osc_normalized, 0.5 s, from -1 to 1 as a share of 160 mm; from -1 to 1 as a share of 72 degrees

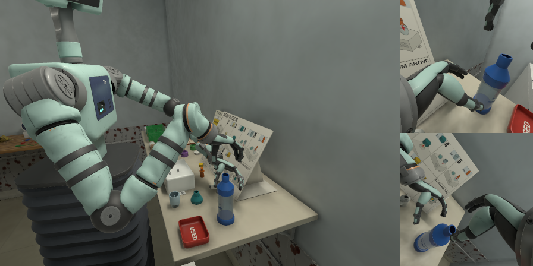R 458 -165 1120, 15 1 -99, 95 27 15, 66, tips 13 0 105, 18 79 105, 4 79 105. L 473 -117 1005, -24 -78 -57, -96 29 0, 74, tips 13 4 104, 18 -82 105, 3 -82 105. Base. Camera 311 -740 1403, 11 95 -30, 99 -13 -4

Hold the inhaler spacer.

[-0.047, -0.049, -0.073, 0.009, 0.104, -0.181, -0.62, 0.000, 0.000, 0.000, 0.000, 0.000, 0.000, 0.000, 0.000, 0.000, 0.001, 0.003, 0.000, 0.000, 0.000, 0.000, -0.83, 0.000, 0.000, 0.000, 0.000, 0.000, 0.000, 0.000, 0.000, 0.000, 0.000, 0.000, 0.000]
